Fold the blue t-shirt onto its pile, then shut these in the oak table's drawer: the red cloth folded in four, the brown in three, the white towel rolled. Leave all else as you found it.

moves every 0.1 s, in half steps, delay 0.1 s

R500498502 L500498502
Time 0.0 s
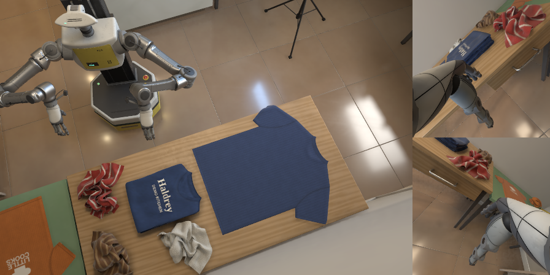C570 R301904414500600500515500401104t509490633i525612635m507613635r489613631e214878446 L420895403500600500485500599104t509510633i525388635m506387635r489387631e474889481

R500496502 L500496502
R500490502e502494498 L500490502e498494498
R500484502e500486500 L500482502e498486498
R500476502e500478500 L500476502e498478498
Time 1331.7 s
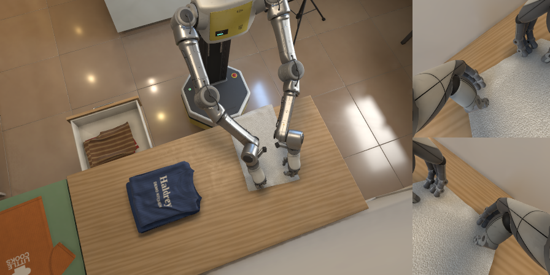C570 R573907334507600506541503409028t515529634i525573635m507574636r489574631e501826416 L611908348491600501475497597030t515471634i525427636m506423637r488427631e612838460

R483480544496500498500t500497500i500503500 L485478544m500502498e560518537
R473490571 L475488572t500502500
R470492583500500498500i500501500 L472490583500502500500
R470492583e428498495 L472490583
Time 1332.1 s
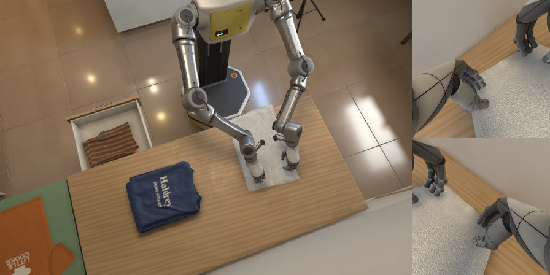C570 R570903343508600503541499409033t515526634i525575635m507575635r489576631e485822412 L608903356492600497475501597033t514474635i525425636m506424635r488424631e627843470

R470494581e440498499 L472492581500500500500
R472494579502498500500e443502503 L472492579
R472494581500500500500e449504504 L472492579
R472494581e457504505 L472492581500502502500
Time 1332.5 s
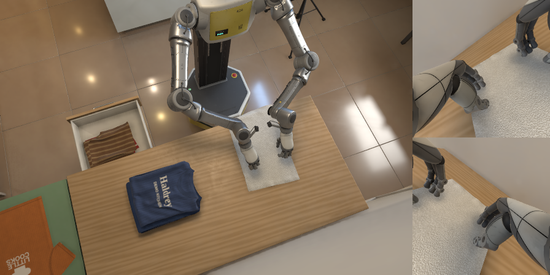C570 R564901360509600502541498409033t515526634i525575635m507575635r489576631e469822411 L602901374493600496475502597033t515474634i525425636m506424635r488424631e637850482

R472494579e459504507 L470492581
R472494579502498500500e461506507 L470492581
R470494581e463506508 L472492581502500498500
R470494581e469506508 L472492581
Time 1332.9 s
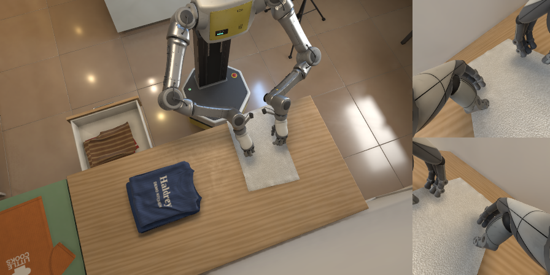C570 R557899380510600501541497409033t515526634i525575635m507575635r489576631e455823414 L596899393492600495475503597033t515474634i525425636m506424635r488424631e644857495

R472494579500500502500e471510511 L472492581500500500500
R472496579e475514511 L470492581
R472494579e475510509 L472492581
R475494572500500500500e481508508 L475492572
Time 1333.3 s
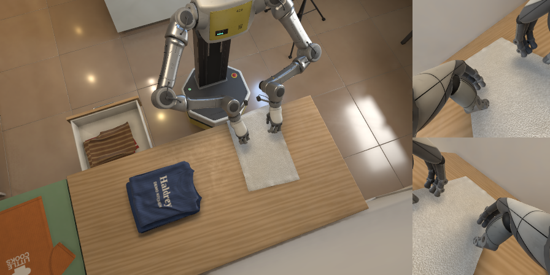C570 R552897395510600500541496409033t515526634i525575635m507575635r489576631e450825415 L590898408493600494475504597033t515474634i525425636m506424635r488424631e646860503

R485498543 L485496543
R494502515 L494500515
hold
L500500502500500500500
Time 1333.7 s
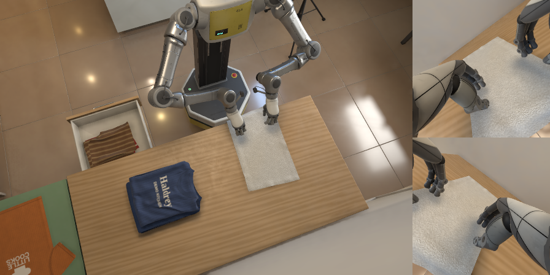C570 R548896404510599499541495409033t515526634i525575635m507575635r489576631e447827417 L587897418493600494475504597033t515474634i525425636m506424635r488424631e647862507

hold
hold
hold
R502500496t500501500 L500498496i500502500r500501500
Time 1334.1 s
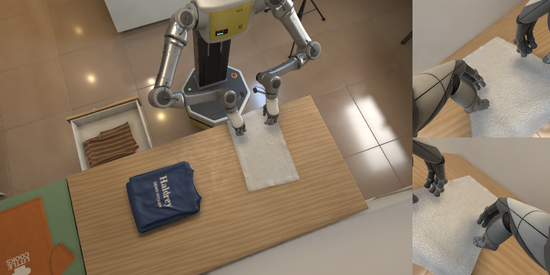C570 R548897404510600500541496409033t515526634i525575635m507575635r489576631e447826417 L587897418493600494475504597033t515474634i525425636m506424635r488424631e647862508

R510502471502500500500m500501500r500498500 L512502469r500503500
R517504444t501506499i500497500m499499500 L521504440502500500500t500494499i500504499m500502500
R520506432502500500500t500502500i500499500r500499500 L525506426t500499500i500501500m500501500r500501500e493476455
R520506430502500502500t500503500m499500500r500499500 L527504427502500500500t500498500i500502500
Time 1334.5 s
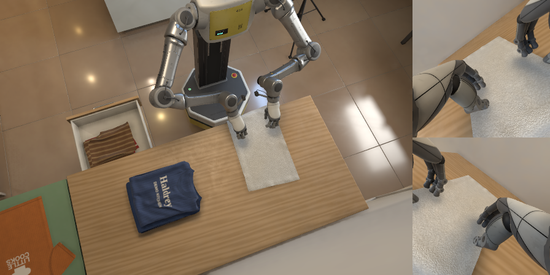C570 R550897398509600501541497409031t515528634i525575635m507576635r489574631e449826416 L589898411493600495475503597031t515473634i525427636m506425635r488426631e646861504

R522502432502500500500t500508498i499496499m500498500e536484486 L529502429502500500500t500493499i500504499m500502499
R522502434502500500500t500499500i500499500 L527502429502500502500t499500500i500500499m500501500
R520502432t500503499i500498500m501499500 L527504429i500498500m500501500r500501500
R520504430500500500500t499495501i501501500m500499500 L527504429500500500500
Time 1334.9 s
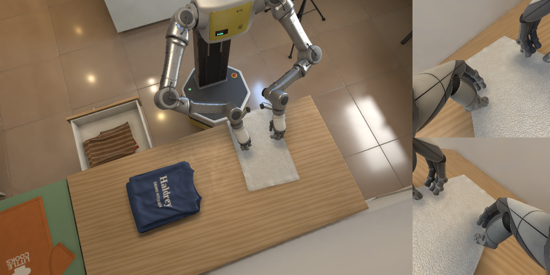C570 R555899382508600503541500409023t516534633i524571635m506573635r489573631e455822413 L595899395492600498475500597022t516468633i525431635m506427635r488426631e644856494

R520504430502500500500 L527504427500500500500
R520504432e547492492 L527504427500500500500e474472449
R520502432500500500500 L527504429500500500500
R522502432500500500500 L527502429500500500500
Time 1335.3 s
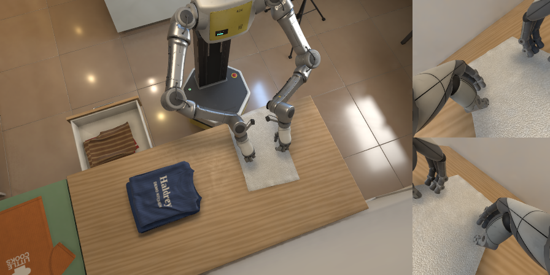C570 R560901367507600505541502409027t515529634i525572635m506573635r489573631e464821411 L601901378491600500476498597028t515471634i525427635m506427635r488427631e639851484

R522504432500500500500 L525502428500500502500
R520506432500502500500 L527504427
R520504432500502500500 L527504427500500500500
R518504436500500502500e582500506 L524504432
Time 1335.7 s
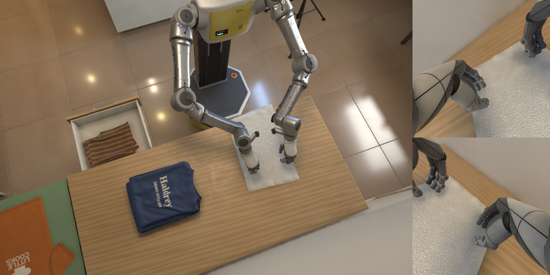C570 R565903351507599507541504409027t515529634i525572635m506573635r489573631e476821411 L607903362490599502476496597028t515471634i525427635m506427635r488427631e630844472

R510508463500500502500 L515508461500498498500
R503512490 L505512491
R500518504 L500514504
R498518504 L500516504498500500500
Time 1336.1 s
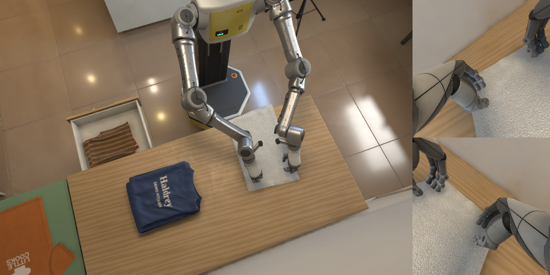C570 R568905342507599509541505409027t515529634i525572635m506573635r489573631e487821412 L611905352490599503475494597028t515471634i525427635m506427635r488427631e620839464

R498518504500500500500 L500518504500500500500
R502516502 L500516504
R506508501 L503510504
R510502499 L509502505
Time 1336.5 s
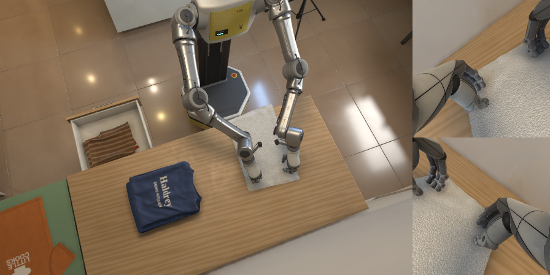C570 R568909342507599509541505409027t515529634i525572635m506573635r489573631e489824413 L611910352490599503475494597028t515471634i525427635m506427635r488427631e617841463

R514498498 L513500508
R516498498i500500501 L515500508m500499501
R514498498m501501501 L513500508
R514496498m501502501 L513500508
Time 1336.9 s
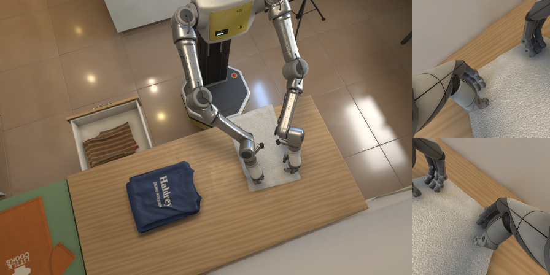C570 R571910341507599509541505409027t515529634i525573635m506572635r489573631e494825414 L613910352490599503476495597027t515471634i525428635m506428634r488427631e618840463

R512496497 L513500508
R514498500m500502501 L513500508m500498502
R514498498 L513500510
R514498498 L513500510m500497502
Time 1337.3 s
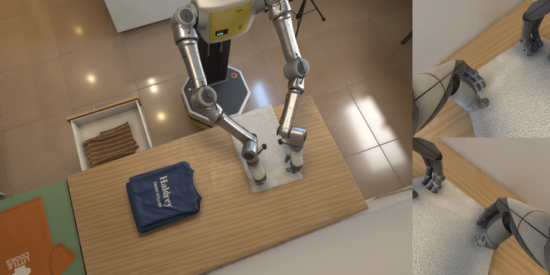C570 R574910339507599509541505409027t515529634i525572636m507572635r489573631e499826416 L616910353490599503476495597027t515471634i525428635m507428635r488427631e619840464

R512498497 L513502508i500499500
R512496499 L511500507
R505486505496500500500 L507488509498500500500
R499474510494500499500 L503478510496500498500
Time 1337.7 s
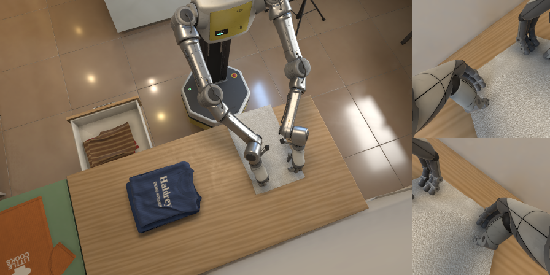C570 R578910338507599509541505409027t515529634i525572636m507573635r489573631e507827419 L618909353490599503476495597028t515471634i525427635m507428636r488427631e620840464

R495466511494500497500 L497470510494500497500i500501500m500499500e523496509
R492468515494500497500t500498500i500502499m500501499r500501500 L494468513492500499500t500502500i500498500m500499499r500497500
R483480540494500497500t499495500i500505500m500504499r500505500e442484479 L485478539494500499500t499505500i500495500m500496499r500494500
R476490568496500498500t499495500i500505500e422488481 L476490564496500500500
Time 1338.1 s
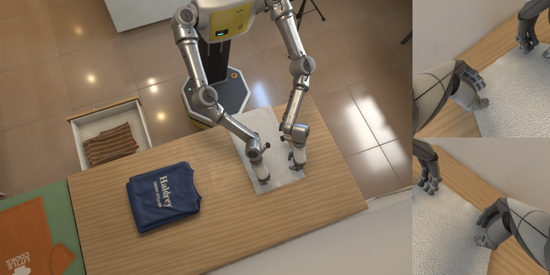C570 R578904339508600504541501409028t515529634i525573636m507574636r489573631e498823415 L618904355492600498475500597029t515472634i525427635m507425636r488427631e628841469

R472494581498500498500r500504500e423498487 L473494577
R472496583498500498500e432506494 L470494581498500500500
R472498583e442510499 L470496579498500500500
R474498582498498498500e447508502 L471498577498500500500
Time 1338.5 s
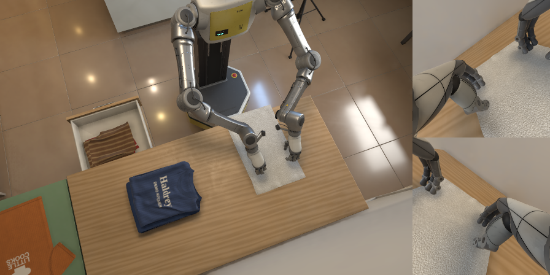C570 R572902354509600500541496409037t514524634i525577636m507578635r489578631e480822411 L613902370493600495475503597038t514476634i525422635m507422636r488421631e639848482

R474498582 L471498577498502500500
R472498581500500500500 L471496577498502500500
R474496580498500500500 L470496579498500500500
R474498580e467512506 L470498579498500500500
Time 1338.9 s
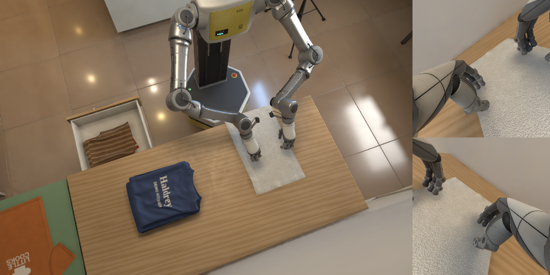C570 R567901371510599498541494409038t514524634i525578636m507578635r489579631e467824412 L607902386494599492475507597038t514476634i525422635m507422636r488421631e645854494

R472498579498500500500e469510506 L471496577e515516542
R474498582e473514509 L471496577500500498500e513514542
R474498580498500500500e475514509 L471496577498500498500e509516543
R474500582e477516509 L471498577e507520545
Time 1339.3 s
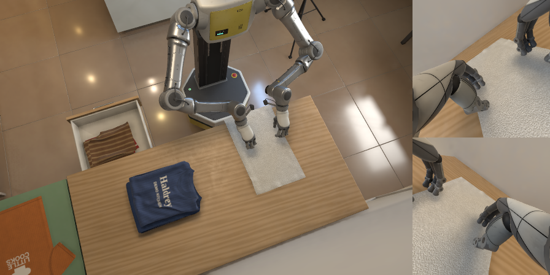C570 R561900388512599495540491409038t514524634i525578636m507578635r489579631e459827414 L600901403495599489475509596038t514476634i525422635m507422636r488421631e649859506

R472498579498498500500e479518510 L471498577498502500500e505520545
R472498579498498500500e482520512 L471498577e503518545
R474498580498500502500e486522512 L471496577498500498500e501518542
R474500582498500502500e490526513 L471496577498500498500e497518542
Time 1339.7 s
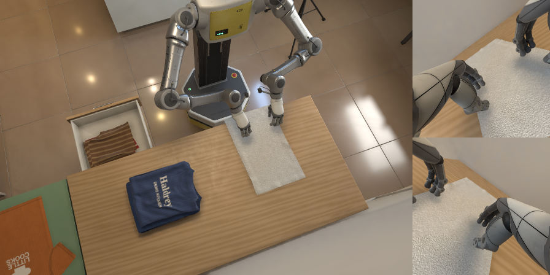C570 R556899405513599493541488410038t514524634i525578636m507578635r489579631e454831416 L594900420495599487476512596038t514476634i525422635m507422636r488421631e650864516

R474498582498500500500e492528513 L470498579498500498500e497520544
R477498574498500500500e494528513 L473496573498500500500e495518540
R484500546e499518508 L483498544
R494502517e502504502 L494500515
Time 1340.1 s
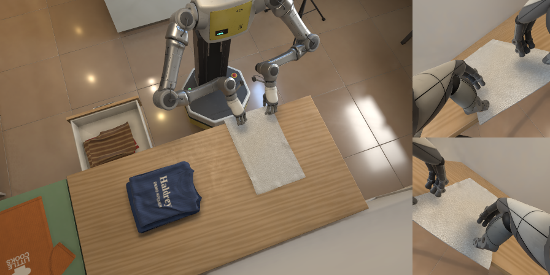C570 R550899422514599490540485410038t514524634i525578636m507578635r489579631e451837420 L588899436496599484475515596038t514476634i525422635m507422636r488421631e649868527

hold
hold
hold
hold
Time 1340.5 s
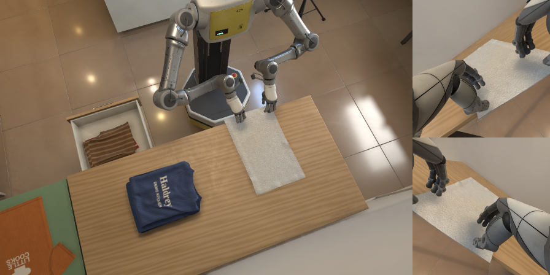C570 R550899424513599490541486410038t514524634i525578636m507578635r489579631e451837420 L588899437496599485476514596038t514476634i525422635m507422636r488421631e649868528

R500498504
L498500502
hold
R498500502
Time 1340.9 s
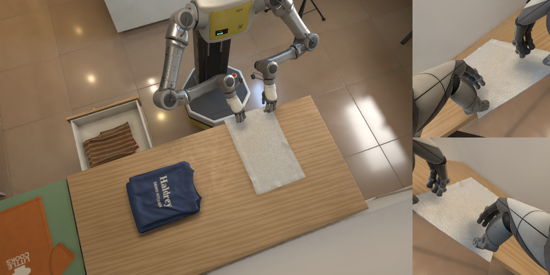C570 R550899424513599491541486410038t514524634i525578636m507578635r489579631e452837420 L587899438496599485476514596038t514476634i525422635m507422636r488421631e649868527

hold
hold
R493506507492500497500t500497500i500503500m500503500r500503500 L497504510492500497500t499504500i500497500m500497499r500497500
R486512512485500494500t499496500i500504500m500504500r500504500 L494512515485500494500i500496500r500496500
R484514516483500494500 L492516517483500494500m500497500
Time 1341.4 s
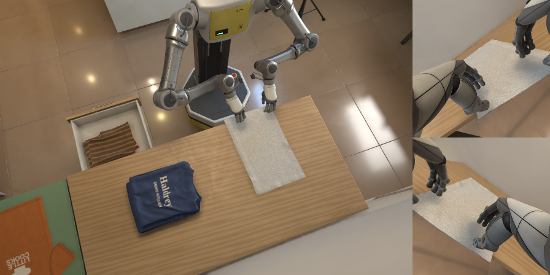C570 R549900425514598488541484410039t514523634i525578636m507578635r489579631e451839421 L587900438497598483476516596039t514477634i525421635m507421635r488421631e649869529

R484514516483500494500 L492516517483500494500
R484516514483500494500 L492516517483500494500
R484518514483500494500e494524515 L492516517483500494500
R484516514483500494500e496520514 L494516517483500494500
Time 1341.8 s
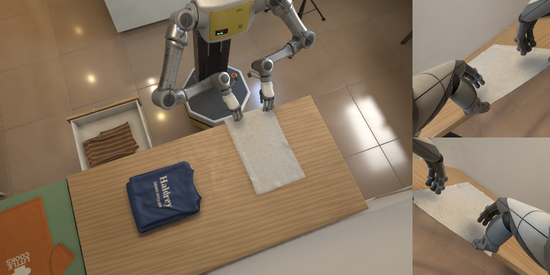C570 R546903427518595476540470413045t514520634i525581636m507582635r489583631e448845425 L586903441502595470477530593046t514480634i525418635m507418635r488417631e646873537

R486516514483500494500 L494516515481500494500
R491518511479500493500 L495518511477500493500
R495520507475500491500 L495520507475500493500e489508529
R499522506471500490500 L497522506473500491500e491506523
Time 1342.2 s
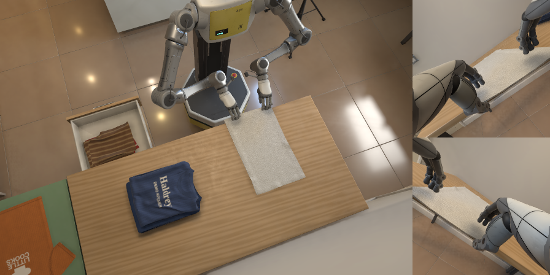C570 R543906429523590462538456419046t514520634i525581636m507582635r489583631e448851429 L585906443507589456479545587046t514480634i525418635m507418635r488417631e643876545

R500524504471500490500 L500522504471500490500
R500522504473500491500 L500524504471500490500
R498520504473500491500t500503500i500498500m500499500r500498500e516526516 L500522504473500491500t500498500i500501500m500502500r500502500
R498520502477500491500t501506500i500495500m500495500r500495500 L500518502477500493500t501495500i500505500m500505500r500505500
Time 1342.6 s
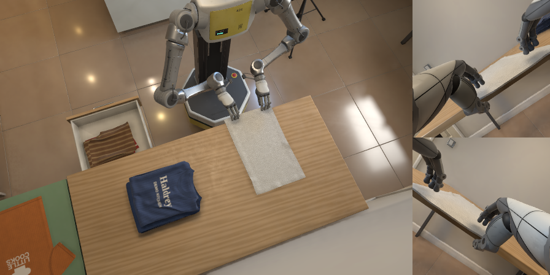C570 R543911429529577444534437430046t514520634i525581636m507582635r489583631e450858434 L585911443513577438483563575046t514480634i525418635m507418635r488417631e640878550

R500516498483500494500i500495500r500495500 L500516498483502494500m500505500r500505500
R502514496485500494500t501504500i500495500m500495500r500495500 L500514496485502494500t501496500i500505500m500505500r500505500
R502512496485500494500i499498500m499500500r500495500 L502512496485500494500t500497500i500505500m500505500r500505500
R500508498481500494500t501509499i499495499m500498500r500494500e506520519 L502508496481500494500t500497500i500505500m500505500r500505500
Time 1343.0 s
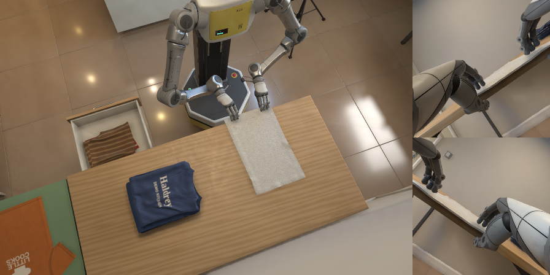C570 R544914428533566433530425441035t514525634i525576636m507577635r489577631e453863437 L585914443517566427487575565036t514475634i525423635m507423635r488422631e638879550

R500504500479500493500t500501500i500497500m500498500r500498500e499526526 L500504498479500493500t500497500i500505500m500505500r500505500
R500502498477500491500t501503500i500495500m500495500r500497500 L498504498477500493500t500497500i500504500
R500502498477500491500t500501500m500496500e503524525 L500504498477500491500t501497500r500502500
R500504498477500491500t499500500i500499500m500501500r500497500e498526530 L502504496477500491500t500499500i500501500r500501500
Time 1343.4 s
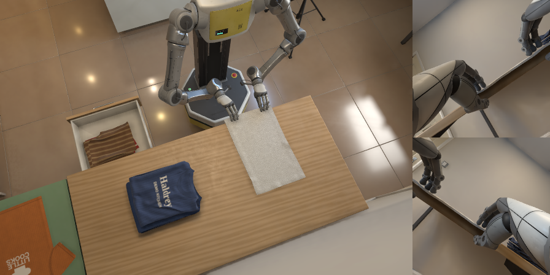C570 R544915427536553423525415454028t515529634i525572635m507574635r489573631e454868441 L585915442520552417491585552027t515472634i525428635m507429636r488428631e637880548

R500502498479500493500t500507499i500496499m500499500r500495500e498524530 L502502496479500493500t500496499i500503499m500502499r500504500
R500498498490500497500t500499500i500498500r500499500 L500498498492500497500t500500501i500502500m500502500r500502500
R500494498504500500500t500503500i500496500m500495500r500496500 L500492498504500500500t500497500i500505500m500505500r500504500
R500490500510500503500t500502501i500496500m500495500r500497500 L500490500510500503500t500497500r500503500
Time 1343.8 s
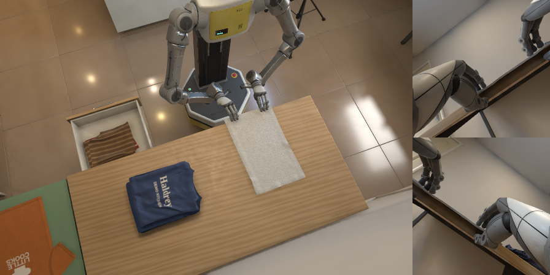C570 R545915426538540417521409466021t516533634i525569635m506572635r489568631e454872447 L586915440522540411495592540022t515469634i525431635m507430635r488431631e635881544

R500490500510500503500i500495500m500495500r500495500 L500490500512500503500t501495500i500505500m500505500r500505500
R500492500512500503500t501503500i500495500m500495500r500495500 L500492500511500505500i500505500m500505500r500505500
R498492498513500506500t501505500i500495500m500495500r500495500 L500492500513500506500t501497501i500505500m500505500r500505500
R498492500515500506500t501505500i500495500m500495500r500495500 L500492500516500504500t501496500i500506500m500506500r500505500
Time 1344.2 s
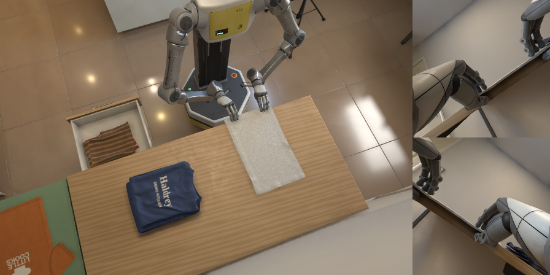C570 R545914426537548420523412458014t516535634i525564635m506566635r489564631e452870445 L586914440521548415492588547014t516466634i525435636m507436636r488436632e636880546

R500492500516500504500i500494500m500495500r500495500 L500494500516500504500t501495500i500506499m500506499r500506500
R500492500516500504500t501504500i500494500m500495500r500495500 L500494500515500506500t501494500i500507499m500507499r500506500
R500492500513500506500t501505500i500493499m500495500r500494500 L500494500513500506500i499507499m500507499r500506500
R500494500511498505500i499492499m500494500r500494500 L500496502512500503500t501495500i499507500m500507499r500506499
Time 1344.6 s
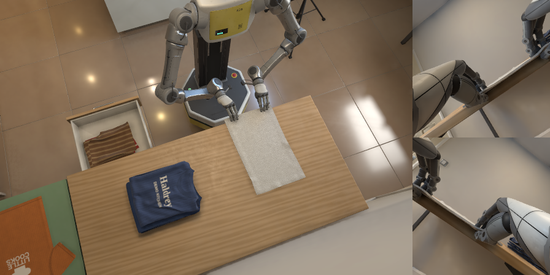C570 R544913426535558427527419448005t517539635i525560636m507561636r489558632e448868444 L586913440518558421489581557004t517461634i526440636m507440636r488442632e638879548

R500496500508498503500t501507499i499492498m500493499 L500498502508500503500t501493500i499507499m499503499
R500498500506500501500t501503499i499497499m500492499r500497499 L500498500506500503500t501492499i499507498
R500498500508500503500t501507498i499495499m500496498 L500498500510500503500t501491497m499506497
R500494500517500506500t502517495i498491497m499494497e493486487 L500494498517500506500t502483494i497511496m500510496e506496497
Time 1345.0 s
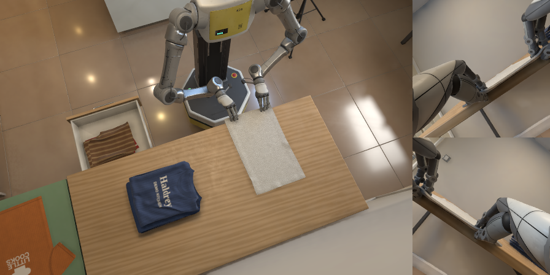C570 R545912425534565431529424442004t516537636i526557636m507558637r489553632e446866442 L586912440517565426487576563001t517460636i526443636m506441637r488447631e639879549

R500490498527500509500t503525491i497487495m499492495 L502492498525498509500t503476490i496515494m500512495
R500490496529500510500t503528490i496485494m499490495 L502490498529498510500t503473489i496515494m499512495
R500488496529500511500t503527490 L500488498531500510500t503473489
R500488496531500512500t503527489e492474479 L500488496531500510500t503474490
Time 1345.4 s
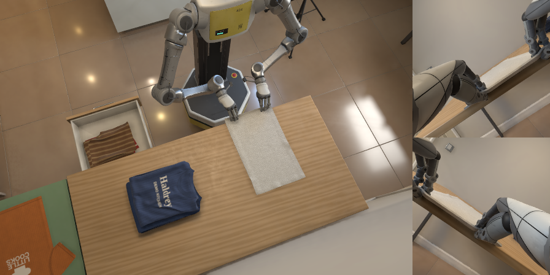C570 R545911425530577443533436431002t517539636i526556636m507558637r489552631e444862440 L586911440513577437483564575000t517459635i525445636m508443637r488448631e639878549

R500488496531502512500t503527489e495472477 L502490496531500510500t503474490e514490469
R500490496531500510500t503527489e497474477 L502490496529500511500t503474490e516488464
R501492494529500510500t503527490e497472477 L502492496529498511500t503474489e515488461
R501492494529500511500t503527490e501470476 L503492494531498510500t503474489e511488459
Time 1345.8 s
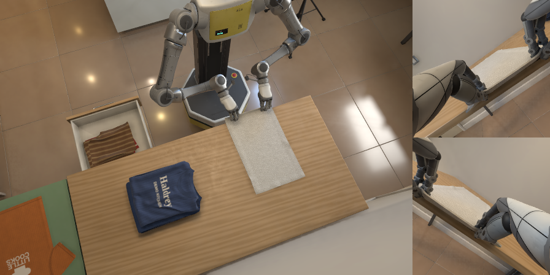C570 R545910425523590463538457418001t517539635i525556636m507558637r489552631e443857435 L586909439505590457479543588000t517459635i524445636m506444637r488448631e642876544

R501492494529500511500t503527490e503468476 L503492494531500510500t503474489e511486455
R501494494529500511500t503527490e505468474 L503494494531500510500t503474490
R501494494531500510500t503527489 L503494494531500510500t503474490
R501492494531502510500t503527489 L503494494531500510500t503474490
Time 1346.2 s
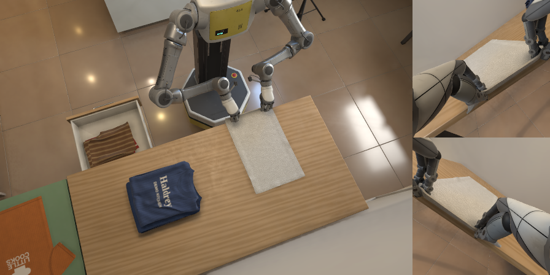C570 R545909424515598484541480411001t517539636i525556636m507558636r489552631e444851430 L587909438498598479476520595000t517459635i524446636m506444637r488448631e645873535

R501492494529500511500t503527490i496485494 L502494496531500510500t503474490
R501494492529500511500t503527490 L503494494529500510500t503474490
R501494492531500512500t503527490e513458471 L503494494529500510500t503474490
R501494494531500512500t503527489e515456472 L503494494531500510500t503474490
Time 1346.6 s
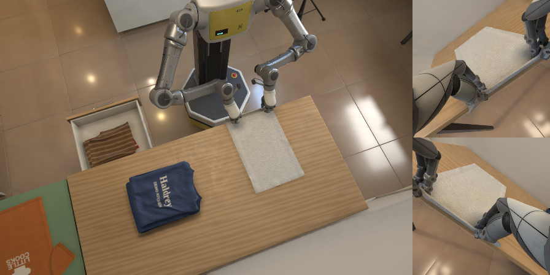C570 R545908424507599507541504409001t517539636i524556636m507557636r489552631e445844425 L587908438490600501476496597000t517459635i524445636m506445636r488448631e647870525

R503494494529500510500t503528489 L503496494531500510500t503474490
R501496492527500509500t503528489 L503496492529500510500t503474490
R501498490527500509500t503528489 L503496490527500509500t503474490
R503498488527500511500t503528489 L505498491527500509500t503474490
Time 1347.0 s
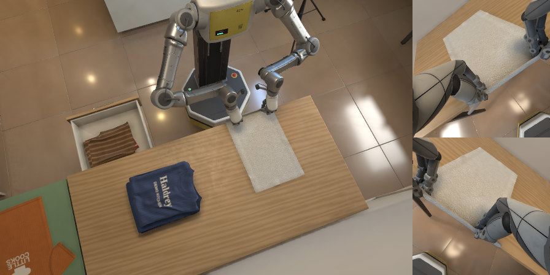C570 R546907423499596530540527413001t517539636i523555636m507557636r489552631e448836420 L587908437483595524477472593000t517458635i524445636m506445636r488448631e648865516

R503498490527500511500t503528489 L505498491527498509500t503475490
R503498490527500509500t503528489 L505500491527498509500t503475490e499480458
R501500490527500509500t503528489e526474483 L503500490527500509500t503475490
R501500490527500509500t503528489 L503500492527500509500t503475490
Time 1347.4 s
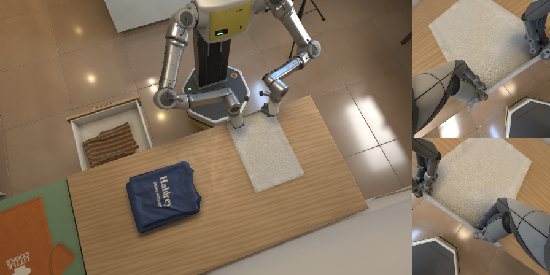C570 R546907422492587549537548421000t517539636i523555636m507556636r489552631e452830417 L587907436476587543479452585000t517458635i524445636m506445636r488448631e648862508

R501500490525500511500t503528489 L503500492527500509500t503475490
R503500490525500511500t503528489 L505500491525500509500t503475490
R503500490527500509500t503528489 L505500491525500509500t503475490
R501502490527500509500t503528489 L503500492527500509500t503475490
